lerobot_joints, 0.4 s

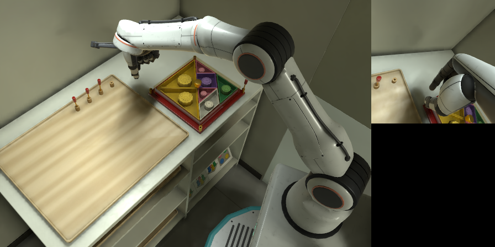R joints 14 41 78 -56 56 68, 742 -272 131, 0 3 -100, 30 -95 -3, 7, tips 21 46 176, 22 87 178, 9 61 105, -14 57 94, -30 56 84. Torso joints 530. Base. Camera 277 496 1044, 19 -55 -81, -92 -38 4
{"j1.pos": 14.3, "j2.pos": 41.2, "j3.pos": 77.7, "j4.pos": -56.1, "j5.pos": 56.3, "j6.pos": 68.2, "grip.pos": 5, "thumb_x.pos": 21.5, "thumb_y.pos": 46.3, "thumb_z.pos": 176.3, "index_x.pos": 22.4, "index_y.pos": 87.2, "index_z.pos": 178.1, "middle_x.pos": 8.9, "middle_y.pos": 61.5, "middle_z.pos": 105.1, "ring_x.pos": -14.4, "ring_y.pos": 57.3, "ring_z.pos": 93.7, "little_x.pos": -30.0, "little_y.pos": 55.5, "little_z.pos": 84.4, "t1.pos": 530.3, "forward.pos": 0.0, "left.pos": 0.0, "turn_left.pos": 0.0}

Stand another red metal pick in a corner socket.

{"j1.pos": 10.1, "j2.pos": 55.0, "j3.pos": 53.9, "j4.pos": -54.1, "j5.pos": 67.5, "j6.pos": 59.7, "grip.pos": 5, "thumb_x.pos": 21.6, "thumb_y.pos": 46.3, "thumb_z.pos": 176.3, "index_x.pos": 22.0, "index_y.pos": 86.4, "index_z.pos": 178.1, "middle_x.pos": 9.2, "middle_y.pos": 61.7, "middle_z.pos": 104.8, "ring_x.pos": -14.5, "ring_y.pos": 57.4, "ring_z.pos": 93.5, "little_x.pos": -29.8, "little_y.pos": 55.9, "little_z.pos": 84.1, "t1.pos": 530.3, "forward.pos": 0.0, "left.pos": 0.0, "turn_left.pos": 0.0}
